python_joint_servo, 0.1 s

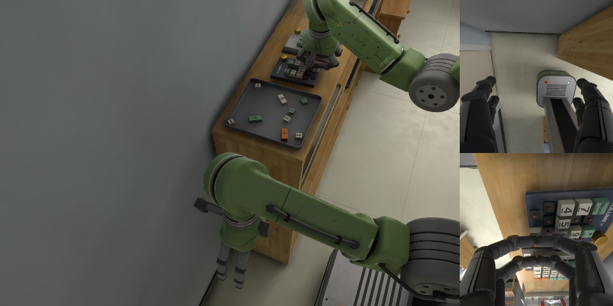R joints 12 -9 37 88 108 140 106, 450 -352 32, 2 -31 -95, 100 1 2, 0, tips 18 -8 125, 18 7 126, -18 6 129, -18 -6 129. L joints 7 -33 74 72 119 149 -159, 417 243 63, 0 0 -100, 0 -100 0, 126, tips 18 74 147, 18 -74 147, -18 -74 147, -18 74 147. Torso joints 755. Base. Camera 284 452 749, 31 -48 -82, -90 -43 -9
right.servo_j([0.213, -0.161, 0.640, 1.531, 1.877, 2.450, 1.849])
right.gripper.move(0.000)
right.move_thumb(0.018, -0.008, 0.125)
right.move_index(0.018, 0.007, 0.126)
right.move_middle(-0.018, 0.006, 0.129)
right.move_ring(-0.018, -0.006, 0.129)
left.servo_j([0.130, -0.574, 1.293, 1.258, 2.071, 2.607, -2.771])
left.gripper.move(0.126)
left.move_thumb(0.018, 0.074, 0.147)
left.move_index(0.018, -0.074, 0.147)
left.move_middle(-0.018, -0.074, 0.147)
left.move_ring(-0.018, 0.074, 0.147)
torso.move(0.755)
base.move(0.000, 0.000, 0.000)

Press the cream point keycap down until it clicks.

right.servo_j([0.210, -0.151, 0.592, 1.527, 1.909, 2.400, 1.895])
right.move_thumb(0.018, -0.006, 0.128)
right.move_index(0.018, 0.003, 0.127)
right.move_middle(-0.018, 0.002, 0.127)
right.move_ring(-0.018, -0.003, 0.127)
left.servo_j([0.126, -0.569, 1.296, 1.249, 2.066, 2.611, -2.771])
torso.move(0.754)
